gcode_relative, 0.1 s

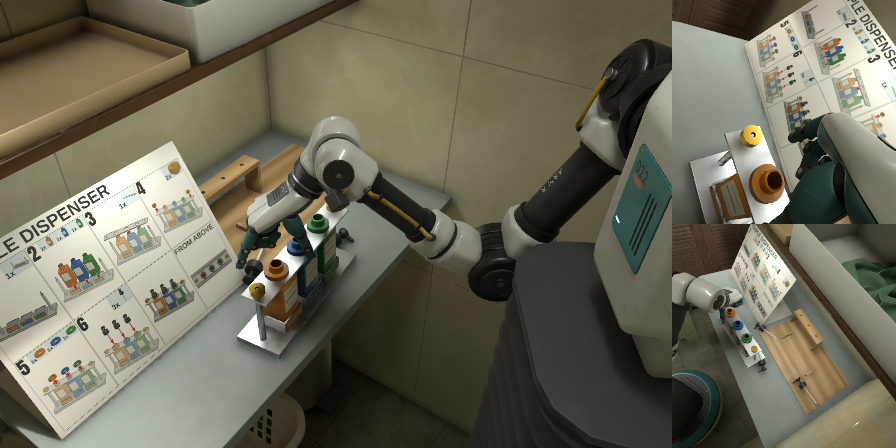R 498 -212 156, 0 0 -100, 96 29 0, 71, tips 15 -12 123, 15 106 124, 6 43 77, -10 40 66, -21 39 60. Base. Camera 339 487 808, 6 -77 -63, -100 -8 0

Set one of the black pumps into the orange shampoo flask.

G91 G1 X0.0 Y0.0 Z0.0 A0.0 B0.0 C0.0 S71.2
